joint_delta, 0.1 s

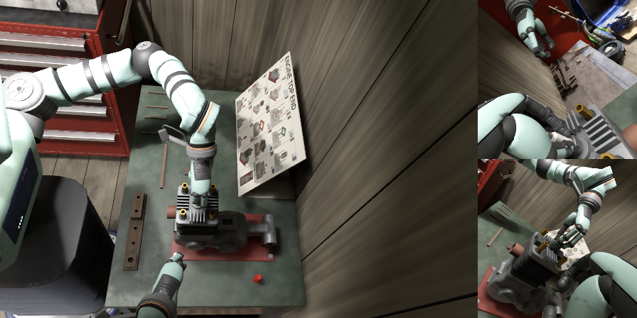R joints 70 80 -28 112 138 -78 5, 476 -185 1081, 8 20 -98, 36 91 21, 14, tips 14 20 91, 14 58 92, 6 36 62. L joints 103 48 -59 90 132 -84 11, 518 1 1070, 0 0 -100, -18 98 0, 3, tips 15 -31 104, 19 -47 105, 4 -47 104. Torso joints 179. Base. Camera 512 -331 1797, 12 51 -85, 99 -2 13

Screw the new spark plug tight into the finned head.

R500500500500500500500499t500500500i500500500m500500500 L498498502494506496491497t496490496i499505498m500504498 B500500500
